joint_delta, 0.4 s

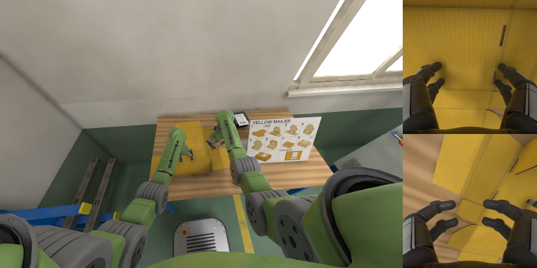R joints 0 19 30 43 45 -116 -79, 581 -171 58, -4 12 -99, -46 88 12, 44, tips 18 -30 130, 18 30 131, -18 30 131, -18 -30 130. L joints -16 10 30 51 35 -109 -38, 532 64 17, 2 0 -100, 0 100 0, 104, tips 18 60 147, 18 -60 146, -18 -60 147, -18 60 147. Torso joints 808. Base. Head -7 53. Camera 103 -10 827, 60 -7 -80, -12 -99 0

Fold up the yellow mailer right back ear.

R506603424398465626690499i500500500m500500500r500500500 L500507479487490523486498t500500501i500502501m500500499r500491503 T499
